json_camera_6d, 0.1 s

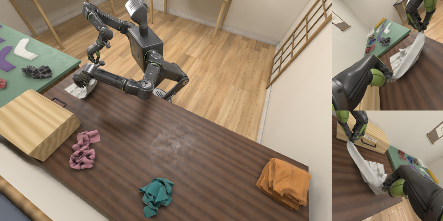R -513 -351 1071, -19 60 77, -88 25 -41, 0, tips 15 37 125, 21 51 126, 4 52 127, -13 47 122, -28 49 109. L -515 -173 952, -20 49 85, 86 51 -9, 0, tips 15 -42 123, 22 -49 125, 4 -46 125, -13 -47 122, -28 -49 109. Base. Camera 886, 5 -56 -83
{"right": {"position": [-0.513, -0.351, 1.071], "rotation": [0.443, 0.756, -0.482, -0.876, 0.251, -0.412], "gripper": 0.000, "thumb": [0.015, 0.037, 0.125], "index": [0.021, 0.051, 0.126], "middle": [0.004, 0.052, 0.127], "ring": [-0.013, 0.047, 0.122], "little": [-0.028, 0.049, 0.109]}, "left": {"position": [-0.515, -0.173, 0.952], "rotation": [0.478, -0.709, 0.519, 0.856, 0.509, -0.094], "gripper": 0.000, "thumb": [0.015, -0.042, 0.123], "index": [0.022, -0.049, 0.125], "middle": [0.004, -0.046, 0.125], "ring": [-0.013, -0.047, 0.122], "little": [-0.028, -0.049, 0.109]}, "base": [0.000, 0.000, 0.000]}

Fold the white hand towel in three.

{"right": {"position": [-0.523, -0.372, 1.064], "rotation": [0.535, 0.715, -0.450, -0.822, 0.317, -0.473], "gripper": 0.000, "thumb": [0.021, 0.082, 0.099], "index": [0.018, 0.024, 0.112], "middle": [0.005, 0.037, 0.119], "ring": [-0.013, 0.047, 0.122], "little": [-0.028, 0.050, 0.109]}, "left": {"position": [-0.503, -0.193, 0.945], "rotation": [0.380, -0.751, 0.540, 0.898, 0.439, -0.021], "gripper": 0.000, "thumb": [0.021, -0.080, 0.100], "index": [0.018, -0.025, 0.112], "middle": [0.005, -0.035, 0.118], "ring": [-0.013, -0.047, 0.122], "little": [-0.027, -0.049, 0.109]}, "base": [0.000, 0.000, 0.000]}
